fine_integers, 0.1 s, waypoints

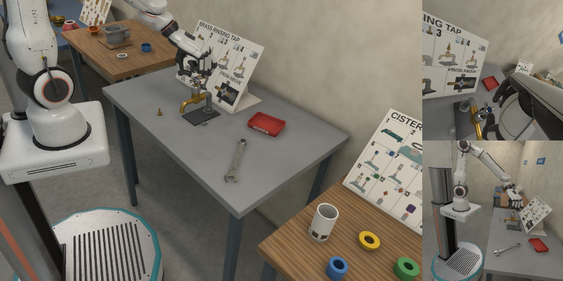R 543 139 1029, 4 -2 -100, 91 -41 5, 18, tips 24 38 154, 24 94 157, 9 62 105, -14 57 94, -30 56 85. Base. Camera 223 -875 1570, 28 73 -62, 94 -33 4
54276,13891,102922,26034,16803,317,1808,2398,3843,15440,2404,9408,15683,889,6153,10550,-1376,5713,9405,-3048,5556,8502,0,0,0

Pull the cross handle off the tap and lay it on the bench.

54457,14018,101760,25977,16771,309,1342,2391,4035,15486,2403,9066,15631,883,6204,10556,-1427,5696,9402,-2983,5562,8448,12,-46,-1
